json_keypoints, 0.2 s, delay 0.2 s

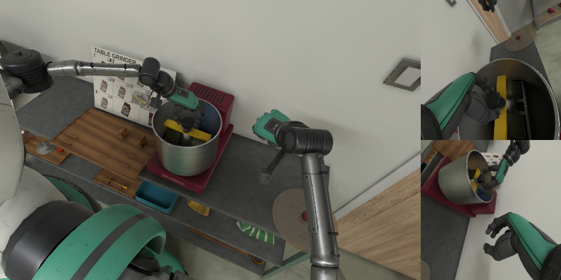R 481 -330 360, 53 -21 -82, 36 93 -1, 20, tips 15 30 124, 24 64 125, 6 64 125, -10 41 66, -21 39 59. L 500 -47 257, 2 1 -100, -54 84 0, 39, tips 16 -18 124, 24 -73 125, 6 -73 125, -10 -43 56, -22 -42 51. Base. Camera 39 -324 833, 58 23 -78, 46 -89 8
{"right": {"points": [417.9, -304.3, 459.0, 474.2, -348.4, 360.6, 488.6, -311.5, 360.3], "thumb": [14.5, 29.7, 123.8], "index": [24.3, 64.5, 124.8], "middle": [6.0, 64.1, 125.1], "ring": [-10.0, 40.5, 65.7], "little": [-21.1, 39.3, 59.2]}, "left": {"points": [497.9, -47.4, 377.0, 483.9, -21.7, 256.9, 516.0, -71.7, 257.2], "thumb": [15.7, -18.4, 124.1], "index": [23.5, -72.7, 125.4], "middle": [6.4, -72.9, 125.0], "ring": [-10.1, -43.0, 55.8], "little": [-22.1, -41.6, 50.7]}, "base": [0.0, 0.0, 0.000]}

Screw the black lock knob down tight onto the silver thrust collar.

{"right": {"points": [418.6, -304.5, 459.0, 474.8, -348.8, 360.6, 489.3, -311.7, 360.3], "thumb": [14.4, 29.2, 123.6], "index": [25.1, 64.6, 125.1], "ring": [-10.1, 40.5, 65.7], "little": [-21.5, 39.3, 58.6]}, "left": {"points": [499.1, -46.3, 376.6, 492.1, -26.7, 256.3, 510.2, -67.2, 256.9], "thumb": [15.3, -33.2, 121.4], "index": [22.9, -65.9, 124.2], "middle": [6.3, -66.3, 124.0], "ring": [-10.4, -42.4, 56.1], "little": [-21.6, -41.7, 51.0]}, "base": [0.1, 0.1, 0.000]}
